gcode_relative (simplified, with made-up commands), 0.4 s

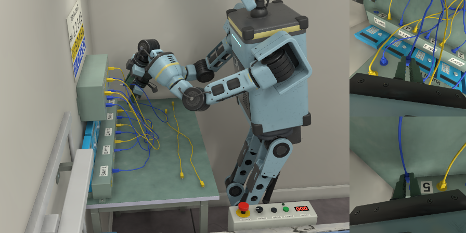R 575 -371 53, 44 -19 -88, 4 98 -19, 11. L 571 -84 278, 49 -25 -84, -5 95 -31, 11. Base. Camera 489 1644 982, -6 -89 -46, -100 8 -2

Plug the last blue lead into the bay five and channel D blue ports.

T1 G91 G1 X4.5 Y0.4 Z-4.4 A-0.4 B-0.3 C2.2 S0.0
T2 G91 G1 X16.6 Y-1.7 Z0.9 A-0.1 B0.9 C-2.6 S0.0
